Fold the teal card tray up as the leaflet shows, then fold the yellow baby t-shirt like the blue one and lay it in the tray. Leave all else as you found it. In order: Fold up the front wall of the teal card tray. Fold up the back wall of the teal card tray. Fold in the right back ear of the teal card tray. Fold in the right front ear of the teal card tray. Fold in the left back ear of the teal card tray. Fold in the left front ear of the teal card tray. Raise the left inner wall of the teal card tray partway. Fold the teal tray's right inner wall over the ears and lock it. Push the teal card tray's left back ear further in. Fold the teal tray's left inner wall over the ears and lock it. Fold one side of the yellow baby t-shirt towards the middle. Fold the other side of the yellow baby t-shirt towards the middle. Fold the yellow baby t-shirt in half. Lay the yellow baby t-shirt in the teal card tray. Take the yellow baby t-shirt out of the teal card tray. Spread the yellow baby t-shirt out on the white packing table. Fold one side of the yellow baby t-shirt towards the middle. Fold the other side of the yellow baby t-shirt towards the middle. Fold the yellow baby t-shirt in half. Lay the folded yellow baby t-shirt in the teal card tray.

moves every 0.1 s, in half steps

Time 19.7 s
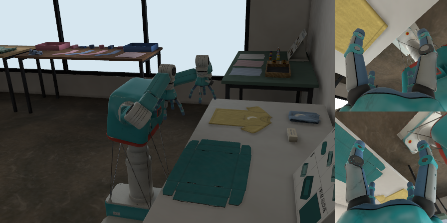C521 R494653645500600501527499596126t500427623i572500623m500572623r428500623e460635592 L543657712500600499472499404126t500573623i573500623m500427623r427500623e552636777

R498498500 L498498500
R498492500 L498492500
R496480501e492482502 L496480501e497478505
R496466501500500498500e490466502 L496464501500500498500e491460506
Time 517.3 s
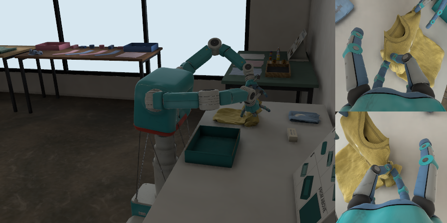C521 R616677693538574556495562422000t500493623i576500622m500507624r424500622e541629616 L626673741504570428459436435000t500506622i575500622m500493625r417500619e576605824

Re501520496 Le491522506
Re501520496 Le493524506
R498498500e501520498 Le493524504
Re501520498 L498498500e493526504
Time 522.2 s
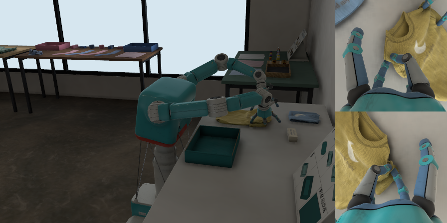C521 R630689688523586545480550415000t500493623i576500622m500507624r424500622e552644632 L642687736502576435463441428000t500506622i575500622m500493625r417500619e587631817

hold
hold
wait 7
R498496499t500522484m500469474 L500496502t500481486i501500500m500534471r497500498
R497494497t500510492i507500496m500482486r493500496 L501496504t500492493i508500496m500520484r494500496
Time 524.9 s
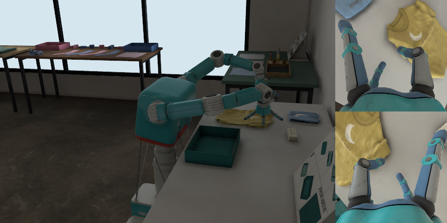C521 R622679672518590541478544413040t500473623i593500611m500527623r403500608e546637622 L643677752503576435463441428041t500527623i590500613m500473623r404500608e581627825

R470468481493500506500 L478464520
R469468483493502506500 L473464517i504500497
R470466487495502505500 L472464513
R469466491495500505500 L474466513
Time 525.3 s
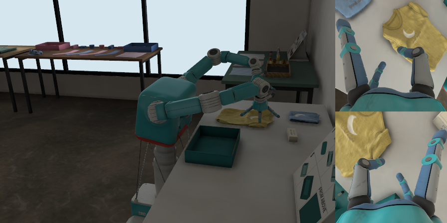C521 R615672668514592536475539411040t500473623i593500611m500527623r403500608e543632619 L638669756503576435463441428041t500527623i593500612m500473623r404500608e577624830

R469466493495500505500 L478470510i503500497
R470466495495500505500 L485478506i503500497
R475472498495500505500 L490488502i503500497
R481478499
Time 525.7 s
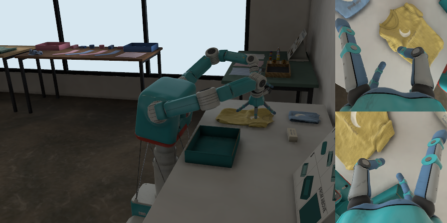C521 R609666667510594533474534410040t500473623i593500611m500527623r403500608e540628617 L635665757503576436463441428041t500527623i593500612m500473623r404500608e574623833

R490488500499500502500
R496494501
hold
hold
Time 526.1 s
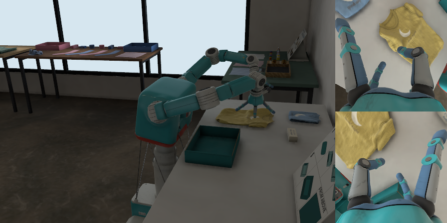C521 R609666667510594533474534410040t500473623i593500611m500527623r403500608e540627617 L635666757503576436463441428041t500527623i593500611m500473623r404500608e574623833

R485496508498500500500t500496500m500505500
R469498518494500501500t500492500m500508500
R452496531490500502500
R442496541488502503500
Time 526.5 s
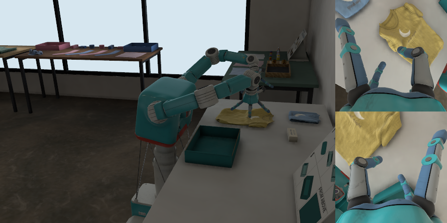C521 R603666670509595529473530408052t500467623i593500611m500533623r403500608e538625617 L635666757503576436463441428041t500527623i593500611m500473623r404500608e574623833

R437496547486502503500e485466508
R437496547487502505500e489464515
R438496549487500505500
R440498550487500505500
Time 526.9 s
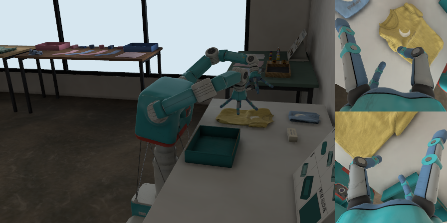C521 R588666681505598518471518406056t500465623i593500611m500534623r403500608e535618619 L635665757503576436463441428041t500527623i593500611m500473623r404500608e574623833

R443498553487502505500
R444500555488502503500
R446510555490500502500
R450518554490500502500
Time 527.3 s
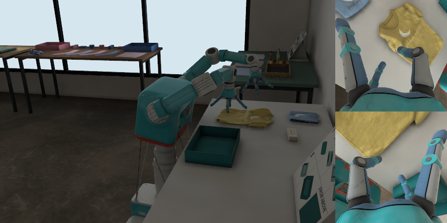C521 R576668693503600509470509405056t500465623i593500611m500534623r403500608e536613626 L635666757503576436463441428041t500527623i593500611m500473623r404500608e574623833

R454524555491502504500e511484543
R456530556493502504500e512486547
R460534555492500502500
R463536550492500502500
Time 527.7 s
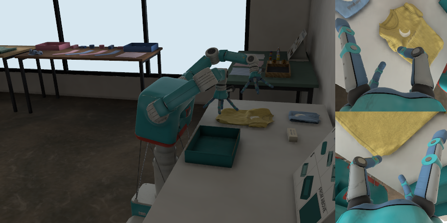C521 R568675704501600502469502405056t500465623i593500611m500534623r403500608e539610636 L635666757503576436463441428041t500527623i593500611m500473623r404500608e574623833

R471530542494500501500
R479522530496500501500
R488510517
hold
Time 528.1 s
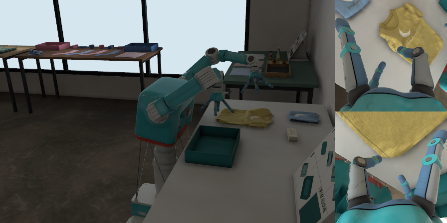C521 R564679710500600499469499405056t500465623i593500611m500534623r403500608e541611643 L635665757503576435463441428041t500527623i593500611m500473623r404500608e574623833

hold
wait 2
L499496504
L500492508
L499488513
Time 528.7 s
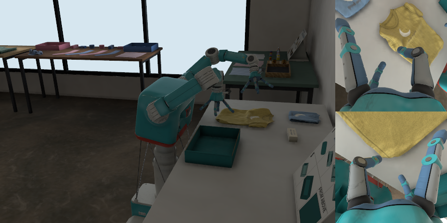C521 R564679710500600500469500405056t500465623i593500611m500534623r403500608e541611643 L635665757503576436463441428041t500527623i593500611m500473623r404500608e574623833

L498484515500498498500
L497480521
L498476525501498496500
L497476530501496496500e481492515
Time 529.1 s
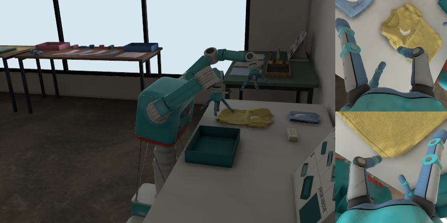C521 R564679710500600500469500405056t500465623i593500611m500534623r403500608e541611643 L635662762505576436463441428041t500527623i593500611m500473623r404500608e572623836

L496474534499496496500e480492517
L495470538499496496500e479498522
L494472541500496498500e479502524
L492472543500496498500e477504524
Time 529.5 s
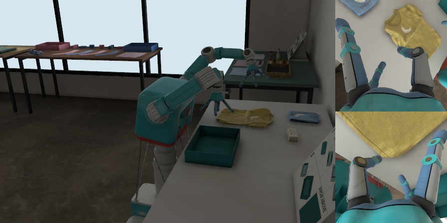C521 R564679710500600500469500405056t500465623i593500611m500534623r403500608e541611643 L634656770509576435464442427041t500527623i593500611m500473623r404500608e567623840

L491470546497496497500e476506527
L487472547498496499500e476510529
L485476547496496499500e478514528
L485480545496498499500e479520530
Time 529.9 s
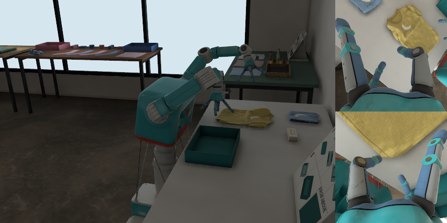C521 R564679710500600500469500405056t500465623i593500611m500534623r403500608e541611643 L632651780512574434465441427041t500527623i593500611m500473623r404500608e562625846

L484482543494498501500e483524529
L484486541492500502500e484526527
L483490537492502502500e488532526
L481494532492504502500
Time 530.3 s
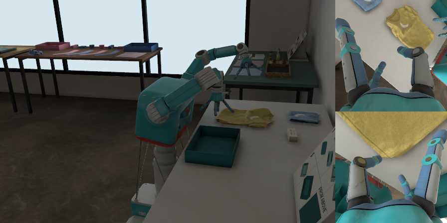C521 R564680710500600500469500405056t500465623i593500611m500534623r403500608e541611643 L629648788511571430466437430041t500527623i593500611m500473623r404500608e559631853

L482498525491506504500
L482502517491508504500e504542517
L484506510491510506500e512548514
L482508501491514506500e520550507
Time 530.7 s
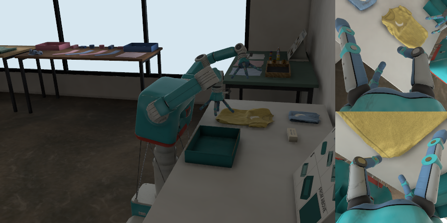C521 R564679710500600500469500405056t500465623i593500611m500534623r403500608e541611643 L625649792505566425465431437041t500527623i593500611m500473623r404500608e559640857

L483512492491516506500e523548502
L483510482493518504500e528544497
L483508473495522503500e538540488
L485508467495524505500e541540483
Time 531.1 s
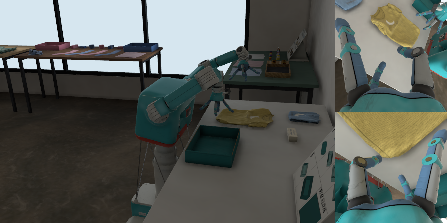C521 R564679710500600500469500405056t500465623i593500611m500534623r403500608e541611643 L621652789492562422459427446041t500527623i593500611m500473623r404500608e565650856

L490510459498524507500e546536476
L498514453502518508500e550534469
L512522448505510511500e556530461
L524526438510504514500e558522452
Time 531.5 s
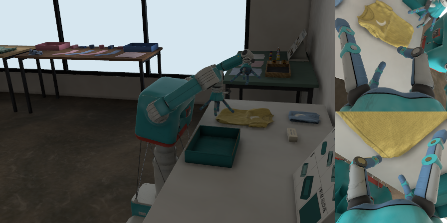C521 R564679710500600500469500405056t500465623i593500611m500534623r403500608e541611643 L621655780479561424456424451041t500527623i593500611m500473623r404500608e577657849

L528530431514500515500e562516443
L528526421517500512500e559506438
L522524416521500509500e557498432
L517518413524498506500e554490427
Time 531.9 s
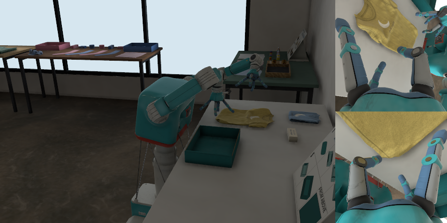C521 R564679710500600500469500405056t500465623i593500611m500534623r403500608e541611643 L627662762471568433464427441041t500527623i593500611m500473623r404500608e590658835

L511514413525498502500e547482426
L506508416526500498500e541472426
L502504419530498495500e536466423
L499498422531498492500e527462425
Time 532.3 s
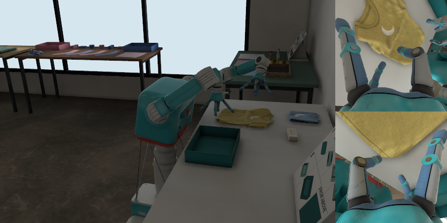C521 R564680710500600500469500405056t500465623i593500611m500534623r403500608e541611643 L629666744471581448465441427041t500527623i593500611m500473623r404500608e599653819

L496494427528496489500e523458426
L496492433528496487500e514454433
L495492439527494485500e508454434
L495482446526494481500e503454437
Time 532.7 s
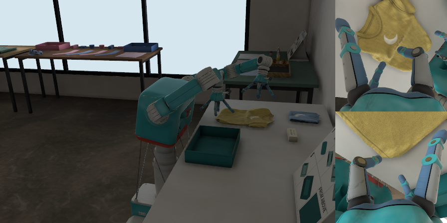C521 R564679710500600500469500405056t500465623i593500611m500534623r403500608e541611643 L629665730480592466464461416041t500527623i593500611m500473623r404500608e603643803

L495484454524494480500e498458445
L498484459522494480500e494458450
L497482464520492481500e492462452
L494478468518492481500e489462457
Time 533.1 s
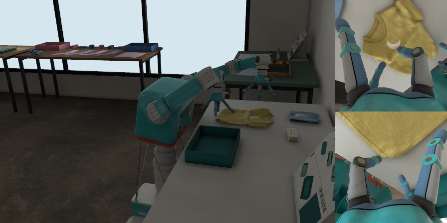C521 R564680710500600500469500405056t500465623i593500611m500534623r403500608e541611643 L629662721494598482464481409041t500527623i593500611m500473623r403500608e602634792

L496478474514494482500e489464464
L497482478512494483500e488470470
L500484484511494485500e489476474
L499484486509496487500e490478476
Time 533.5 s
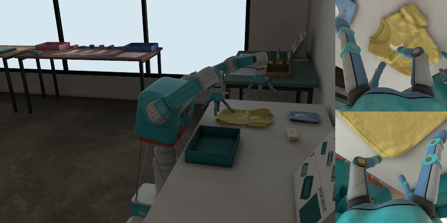C521 R564680710500600500469500405056t500465623i593500611m500534623r403500608e541611643 L629659716507599492467495406041t500527623i593500611m500473623r403500608e599627784

L498484490508496490500
L496488493504498493500
L497494497503498495500
hold
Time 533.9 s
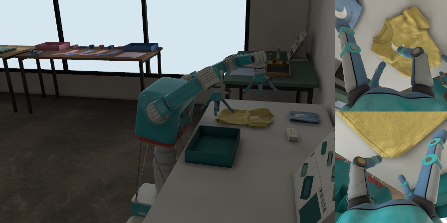C521 R564679710500600500469500405056t500465623i593500611m500534623r403500608e541611643 L629657714513599496469500405041t500527623i593500611m500473623r403500608e598625781

L498496500
hold
hold
R501498506t500502500m500497500 L500504492t500502500m500499500
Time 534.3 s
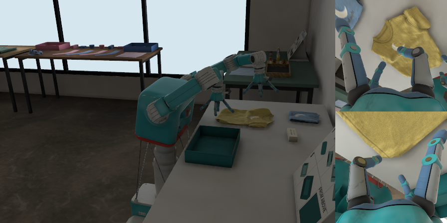C521 R564679710500600500469500405056t500465623i593500611m500534623r403500608e541611643 L629657714513599496469501405041t500527623i593500611m500473623r403500608e598625781

R503498514t500504500m500495500 L504514483500500502500
R505498521t500504500m500495500 L508524473501500506500
R507498527t500504500m500495500 L508530467501500506500m500499500
R510500531t500504500m500496500 L508536465501502506500
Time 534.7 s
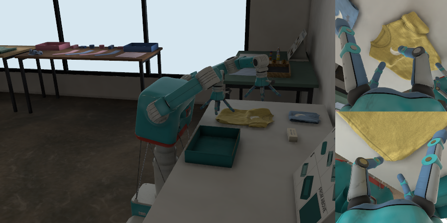C521 R565680714500600500469500405047t500470623i593500611m500529623r403500608e543611647 L631662709510599497469501405043t500529624i593500611m500472623r403500608e599627775

R510504531t500501500m500497499 L508538467501502506500
R509506529t500509497i501500499m500486495r502500502 L509540469502500508500
R507508527t500502500i503500497m500496499r501500500 L507542471502500508500
R506510525t500509497i501500499m500488496r502500502 L504544476501500506500
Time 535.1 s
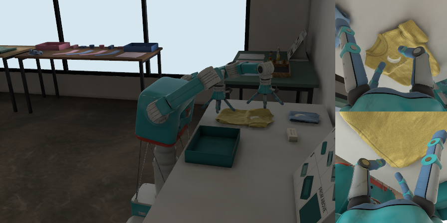C521 R567681719500600500469500405033t500475622i593500612m500521621r404500609e545613653 L632670703505600499468500405044t500529624i593500611m500472623r403500608e599633766

R508516523500502500500t500498502i502500498m500506503r499500499 L503546481501500506500
R506522517r497500497 L502548485501500506500
R502526510i504500496m500508503r497500498 L503550487501500504500
R500528506 L501548489
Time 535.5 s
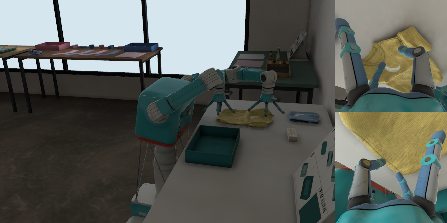C521 R569686724500600500468500405037t500475623i591500613m500525623r405500610e547616657 L634682698500600500468500405044t500529624i593500611m500472623r403500608e599639761

R499526504t500499500 L500548494
R499522504 L499538496
R499516502 L498528499
R498506500 L498512499
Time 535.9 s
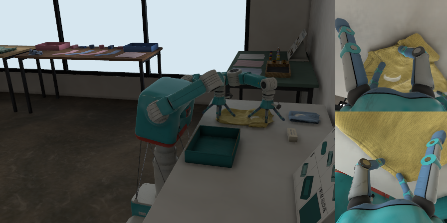C521 R569692724500600500468500405039t500474623i592500612m500526623r404500608e548619658 L634691697500600500468500405044t500529624i593500611m500472623r403500608e600644761

hold
hold
hold
R498498500 L499498502
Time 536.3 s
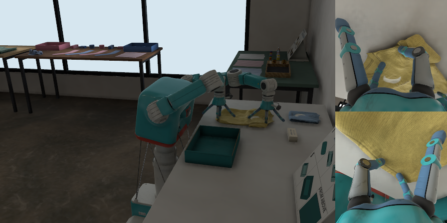C521 R569692724500600500468500405039t500474623i592500612m500526623r404500608e548619658 L634692697500600500468500405044t500529624i593500611m500472623r403500608e600644761

R498502500 L499502502
R498504500 L498504500
R498504500 L498504500
R498504500 L498504500
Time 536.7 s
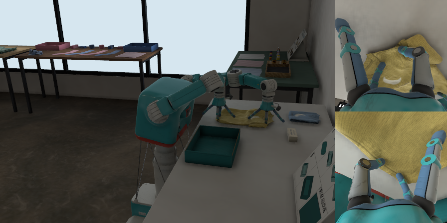C521 R569693724500600500468500405039t500474623i592500612m500526623r404500608e549619658 L634693697500600500468500405044t500529624i593500611m500472623r403500608e600645761

R498504500 L500504500
R498504500 L500504500
Rm500501500 L498506500
hold
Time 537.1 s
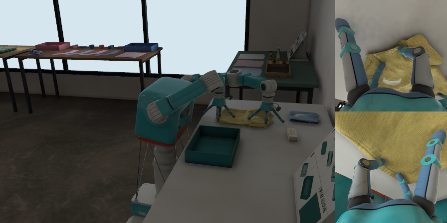C521 R569693725500600500468500405039t500474623i592500612m500526623r404500608e549619658 L634694697500600500468500405044t500528623i593500611m500472623r403500608e600645761

Rt500499500
R500504498 L500506500
hold
hold
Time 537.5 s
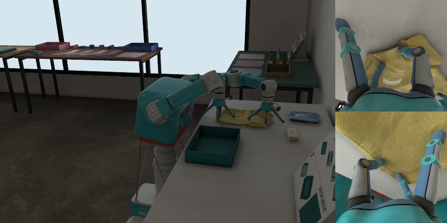C521 R569693724500600500468500405039t500474623i592500612m500526623r404500608e549619658 L634694697500600500468500405043t500528623i593500611m500471623r403500608e600645761

R498504500t500503501m500497501 Lt500496500m500504500
Rt500504501m500496501 Lt500495500
R500504502t500504500 Lt500495500m500504500
R501504504t500505500m500495500 Lt500496500m500504500
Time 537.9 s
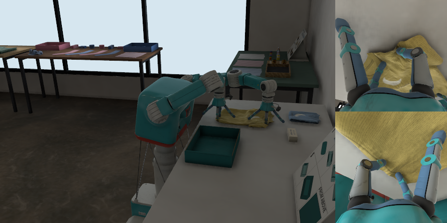C521 R569693725500600500468500405032t500477623i592500612m500523623r404500608e549619658 L634694697500600499468500405035t500524623i593500611m500475623r403500608e600645761

R501504504t500505500m500495500 Lt500496500
R501504504t500504500m500495500 L499504502t500496501m500503501
Rt500504500m500496500 Lt500497501m500503501
R499504504t500504500m500496500 Lt500496501m500503501
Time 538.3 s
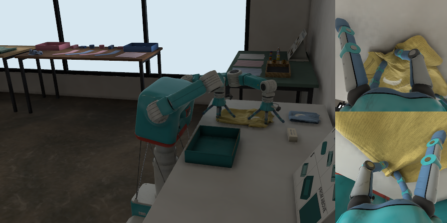C521 R570693726500600500468500405020t500483623i592500612m500517623r404500608e549620659 L634694697500600499468500405027t500518623i593500611m500479623r403500608e600645762

Rt500504501m500496501 L500506500t500496500m500504500
R501502504t500503501 Lt500495500m500505500
R501504504t500504501m500496501 Lt500496500
Rt500504500m500495500 Lt500496501m500504501
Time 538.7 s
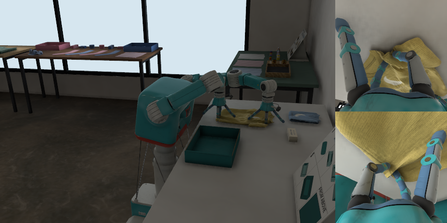C521 R570693726500600500468500405010t500489623i592500612m500513623r404500608e549620660 L634694697500600500468500405015t500512623i593500611m500484623r403500608e600645761

R499504504t500505500m500495500 Lt500496501m500504501
Rt500504500m500495500 Lt500496501m500504501
Rt500504500m500496500 Lt500496500m500505500
Rt500505500m500500499 Lt500496500m500505500
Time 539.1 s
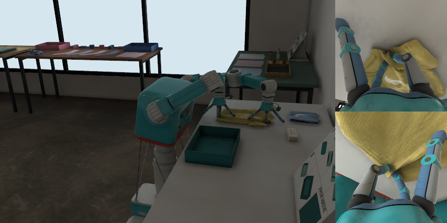C521 R570693727500600500468500405003t500493623i592500612m500509623r404500608e549620660 L634694697500600500468500405006t500507623i593500611m500488623r403500608e600645761

Rt500508495i503500497m500488493r502500502 L498504500t500496500m500505500
Rt500516489i501500499m500476484r505500504 Lt500499500m500501500
R500504498t500521483i498500502m500467475r505500504 Lt500490494i502500499m500514492r502500502
Ri496500503r505500504 Lt500482488i499500501m500525483r505500504
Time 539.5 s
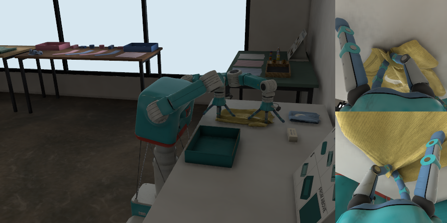C521 R570693727500600500468500405001t500494623i591500613m500508623r407500611e549620660 L634694697501600500468500405002t500505623i594500611m500490623r404500608e600645761

Ri496500503m500469476r505500504 Lt500477483i496500503m500532475
Ri496500503r505500504 Li495500504m500531476r505500504
Ri496500502r506500504 L500504502i495500504r505500504
R500496498i498500501r506500504 L500502502i495500504r505500504
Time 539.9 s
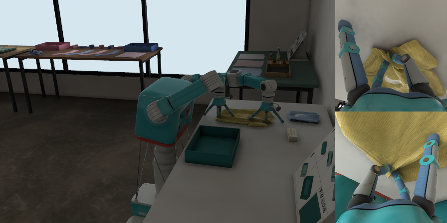C521 R570693727500600500468500405000t500494623i586500617m500508623r413500616e549620660 L634694697500600500468500405001t500505623i590500614m500491623r410500613e600645761

R500488498i498500501r506500504 Li494500504r506500504
R500482498i495500503r506500503 L498498500i496500502r506500504
R500478498 Li498500501r506500504
R501476496 L500496500i497500502r506500503
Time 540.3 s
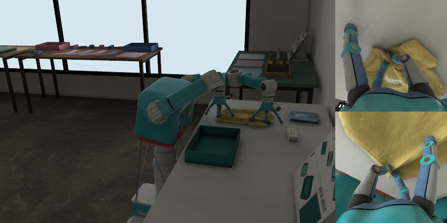C521 R570690726500600500468500405000t500494623i581500619m500508623r420500620e548619660 L634694697500600500468500405001t500505623i584500618m500491623r416500618e600645761

R501474496r504500502 L500494500i495500503
R500474494 L498494500r503500501
R498474492 Li498500501r504500502
R498472490 Li499500501r504500502
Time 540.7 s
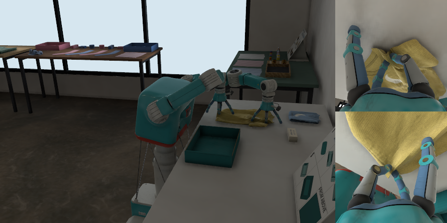C521 R570685725500600500468500405000t500494623i580500620m500508623r424500622e547617658 L634693697500600500468500405001t500505623i580500620m500491623r422500620e600645761

R500470490 Li499500501
R499468486 Li499500500
R498466484 Li502500498
R498466484 Li502500499
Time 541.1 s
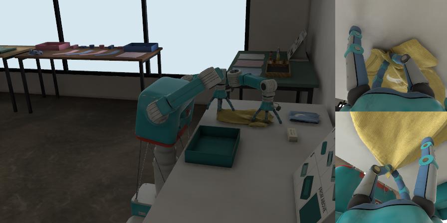C521 R570679722500600500468500405000t500494623i580500620m500508623r424500622e546614655 L634693697500600500468500405001t500505623i579500621m500491623r424500622e600645761

R498468484 Li499500500
R498480490
Li499500500
Rt500522484 Li498500501
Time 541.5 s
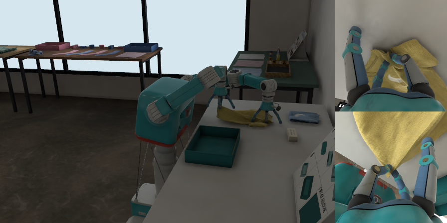C521 R570675720500600500468500405000t500494623i580500620m500508623r424500622e544612653 L634693697500600500468500405001t500505623i578500621m500491623r425500622e600645761

Li497500501
hold
hold
hold
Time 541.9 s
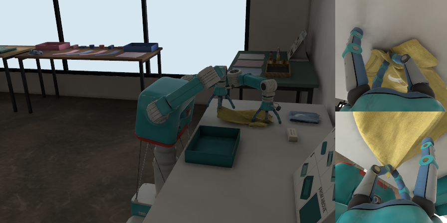C521 R570675720500600500468500405000t500494623i580500620m500508623r424500622e544612653 L634693697500600500468500405001t500505623i575500622m500491623r425500622e600645761

hold
hold
hold
hold
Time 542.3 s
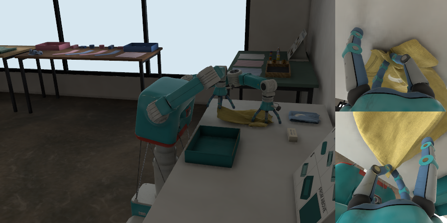C521 R570675720500600500468500405000t500494623i580500620m500508623r424500622e544612653 L634693697500600500468500405001t500505623i575500622m500491623r425500622e600645761

hold
hold
hold
hold
R498498500
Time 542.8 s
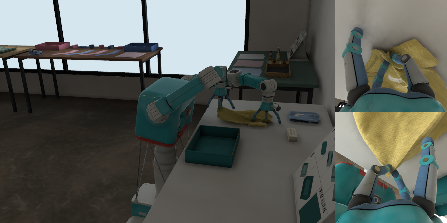C521 R570675720500600500468500405000t500494623i580500620m500508623r424500622e544612653 L634693697500600500468500405001t500505623i575500622m500491623r425500622e600645761

R495506495
R489516490
R490520492
R491518496
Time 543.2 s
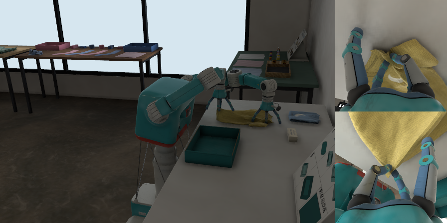C521 R569679718500600500468500405000t500494623i580500620m500508623r424500622e545613651 L634693697500600500468500405001t500505623i575500622m500491623r425500622e600645761

R494516500
R496516501
R498516507
R500514515
